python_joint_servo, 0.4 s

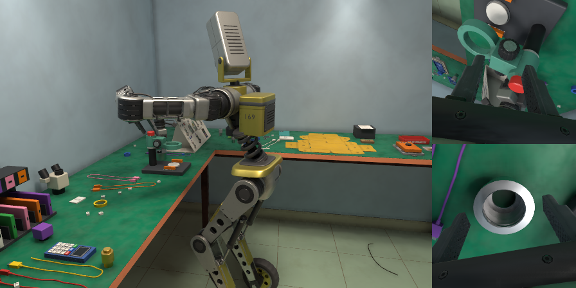R joints 87 16 -104 69 92 -75 -2, 522 -72 57, 0 0 -100, -83 56 0, 90. L joints 98 61 -92 109 122 -72 -27, 400 160 225, -8 -55 -83, 93 25 -26, 47. Torso joints 356. Base. Camera -544 1287 540, 45 -85 -26, -89 -46 -1
right.servo_j([1.515, 0.276, -1.812, 1.210, 1.612, -1.312, -0.041])
right.gripper.move(0.090)
left.servo_j([1.712, 1.068, -1.613, 1.900, 2.128, -1.264, -0.464])
left.gripper.move(0.047)
torso.move(0.356)
base.move(0.000, 0.000, 0.000)

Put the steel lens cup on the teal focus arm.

right.servo_j([1.500, 0.270, -1.814, 1.197, 1.604, -1.302, -0.044])
